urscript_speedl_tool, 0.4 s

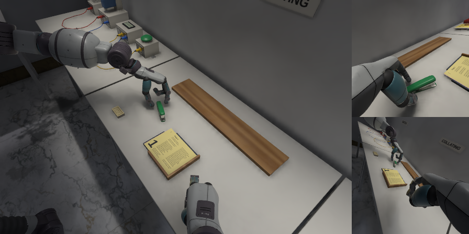R 52 552 169, 3 98 18, 20 -18 96, 0, tips 44 96 117, 40 136 150, 8 50 80. L -77 640 661, 13 94 -33, -96 3 -28, 25, tips 22 -26 153, 22 -90 155, 9 -55 93. Base. Camera 1453, 0 75 66, 100 0 0

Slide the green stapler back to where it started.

speedl(in_tool([0.000, 0.000, 0.000, 0.00, 0.00, 0.00]), a=5) # right
rq_move(255) # right
set_thumb([0.000, 0.000, 0.000]) # right
set_index([0.000, 0.000, 0.000]) # right
set_middle([0.000, 0.000, 0.000]) # right
speedl(in_tool([0.026, 0.016, -0.083, 0.00, 0.00, 0.00]), a=5) # left
rq_move(201) # left
set_thumb([0.000, 0.000, 0.000]) # left
set_index([0.000, 0.000, 0.000]) # left
set_middle([0.000, 0.000, 0.000]) # left
set_base([0.000, 0.000, 0.000])
